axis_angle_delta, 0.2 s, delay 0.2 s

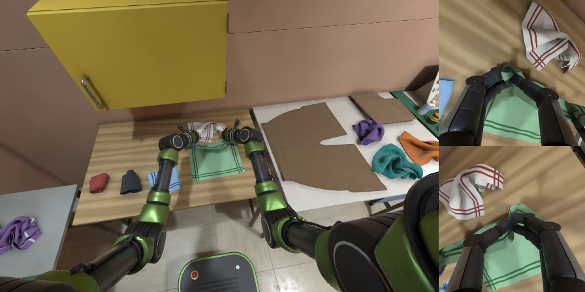R 681 -147 874, 46 -2 -89, -41 -89 -19, 0, tips 0 -7 142, 12 8 144, -12 9 144. L 690 39 876, 46 -2 -89, 37 -90 21, 0, tips 0 5 143, 12 -6 145, -12 -6 145. Base. Head -9 54. Camera 106 -11 1654, 57 -9 -82, -15 -99 0

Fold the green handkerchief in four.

right position: 0.4 0.0 -0.3; rotation: -0.14 -0.99 0.00 0.4; thumb: 0.0 0.6 -0.3; index: 0.0 -0.5 -0.2; middle: 0.0 -0.5 -0.2
left position: 0.5 0.0 -0.3; rotation: -0.40 -0.91 -0.08 0.4; thumb: 0.0 -0.5 -0.2; index: 0.0 0.4 -0.2; middle: 0.0 0.5 -0.2
base: 0.0 0.0 0.0
head: 0.0 -0.1
